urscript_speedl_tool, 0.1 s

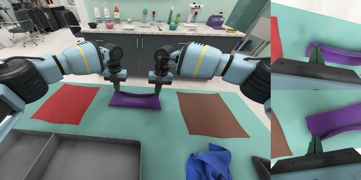R 120 397 361, -2 99 -16, -99 0 10, 2. L -103 398 384, -1 99 -17, 99 -1 -11, 1. Base. Head 0 46. Camera 1266, 0 72 70, 100 0 0

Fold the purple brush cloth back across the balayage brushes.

speedl(in_tool([-0.016, 0.001, 0.021, 0.02, 0.18, 0.00]), a=5) # right
rq_move(249) # right
speedl(in_tool([0.017, 0.010, 0.020, 0.06, -0.20, -0.01]), a=5) # left
rq_move(255) # left
set_base([0.000, 0.000, 0.00])
set_head([0.00, 0.00])
